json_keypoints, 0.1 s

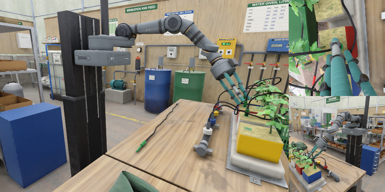R 785 122 136, 59 -33 -73, -76 -54 -37, 36. Base. Camera 724 -691 320, -46 85 -25, 87 49 2
{"arm": {"points": [713.4, 161.8, 224.3, 806.0, 137.4, 146.8, 763.5, 107.2, 125.9]}, "base": [0.0, 0.0, 0.000]}

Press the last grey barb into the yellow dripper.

{"arm": {"points": [700.3, 168.5, 242.4, 796.6, 146.7, 166.6, 746.4, 111.0, 142.1]}, "base": [0.1, 0.0, 0.000]}
